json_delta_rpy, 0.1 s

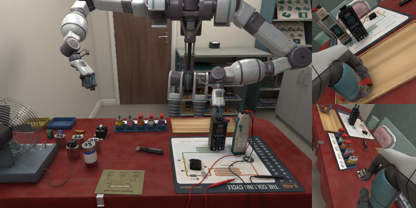R 375 -527 195, 1 -1 -100, 57 82 0, 10, tips 24 37 133, 26 80 136, 8 54 93. L 276 177 28, -1 -1 -100, -98 -20 1, 13, tips 21 -41 153, 34 -74 155, 9 -75 154. Base. Camera 1438 65 600, -90 -18 -39, -19 98 -1

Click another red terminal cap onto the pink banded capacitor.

{"left": {"position": {"x": 0.1, "y": -0.1, "z": 2.8}, "grip": 0.00, "thumb": {"thumb_x": 0.9, "thumb_y": -4.4, "thumb_z": -2.6}, "index": {"index_x": -0.5, "index_y": 2.3, "index_z": -1.3}, "middle": {"middle_x": 0.0, "middle_y": 2.1, "middle_z": -1.4}}}
